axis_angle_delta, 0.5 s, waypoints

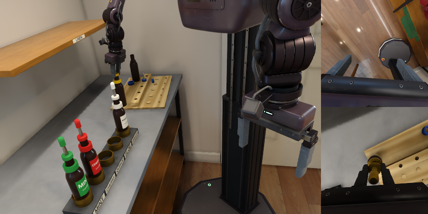R 209 -549 197, 9 -22 -97, -92 -40 0, 29. L 336 365 297, 0 0 -100, 0 -100 0, 110. Base. Camera 705 550 637, -49 -72 -49, -79 61 -11

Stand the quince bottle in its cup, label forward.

right position: 0.0 0.1 1.0; rotation: -0.32 -0.80 0.51 0.2; gripper: 0.0
left position: 0.0 0.0 0.0; rotation: -0.46 -0.89 0.06 0.1
base: 0.0 0.0 0.0
